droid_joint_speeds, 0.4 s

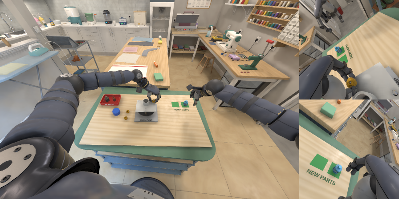R joints 81 25 -90 79 -124 58 -132, 666 -67 162, 0 0 -100, 97 26 0, 59, tips 14 9 124, 24 84 126, 6 83 125, -10 40 66, -21 39 59. L joints 81 47 -95 83 109 -48 -41, 589 190 132, 0 0 -100, -40 91 0, 15, tips 16 -32 124, 24 -62 125, 6 -62 124, -10 -42 56, -22 -42 51. Torso joints 793. Base. Head 22 46. Camera 125 31 646, 65 26 -72, 38 -93 0

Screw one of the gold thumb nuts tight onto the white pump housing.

[0.00, -0.01, 0.00, 0.00, 0.00, 0.00, 0.00, 0.39, 0.000, 0.000, 0.000, 0.000, 0.000, 0.000, 0.000, 0.000, 0.000, 0.000, 0.000, 0.000, 0.000, 0.000, 0.000, -0.07, -0.64, 0.25, -1.15, 0.48, -1.45, -2.16, 1.00, -0.003, 0.009, 0.004, -0.001, -0.001, 0.003, -0.001, -0.004, 0.003, -0.001, -0.003, -0.001, 0.000, 0.000, 0.000, 0.001, 0.000, 0.000, 0.000, 0.00, 0.00]
